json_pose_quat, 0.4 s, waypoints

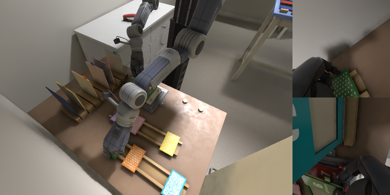R 354 16 61, 55 82 -18, 5 -25 -97, 1, tips 16 37 124, 24 54 125, 8 52 125, -10 43 56, -22 41 51. L 670 179 21, 0 -1 -100, -99 -13 0, 57, tips 15 2 125, 15 -96 126, 6 -43 69, -10 -41 61, -22 -40 55. Base. Camera 742 383 571, -48 -38 -79, -63 77 1
{"right": {"position": [0.354, 0.016, 0.061], "rotation": [0.593, -0.753, 0.156, -0.241], "gripper": 0.001, "thumb": [0.016, 0.037, 0.124], "index": [0.024, 0.054, 0.125], "middle": [0.008, 0.052, 0.125], "ring": [-0.010, 0.043, 0.056], "little": [-0.022, 0.041, 0.051]}, "left": {"position": [0.670, 0.179, 0.021], "rotation": [0.003, 0.752, -0.660, 0.001], "gripper": 0.057, "thumb": [0.015, 0.002, 0.125], "index": [0.015, -0.096, 0.126], "middle": [0.006, -0.043, 0.069], "ring": [-0.010, -0.041, 0.061], "little": [-0.022, -0.040, 0.055]}, "base": [0.000, 0.000, 0.000]}

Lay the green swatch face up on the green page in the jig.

{"right": {"position": [0.351, 0.008, 0.055], "rotation": [0.510, -0.810, 0.181, -0.225], "gripper": 0.015, "thumb": [0.015, 0.030, 0.125], "index": [0.024, 0.063, 0.126], "middle": [0.008, 0.062, 0.125], "ring": [-0.010, 0.042, 0.058], "little": [-0.022, 0.041, 0.053]}, "left": {"position": [0.670, 0.179, 0.022], "gripper": 0.042, "thumb": [0.015, -0.002, 0.125], "index": [0.015, -0.093, 0.126], "little": [-0.021, -0.039, 0.056]}}
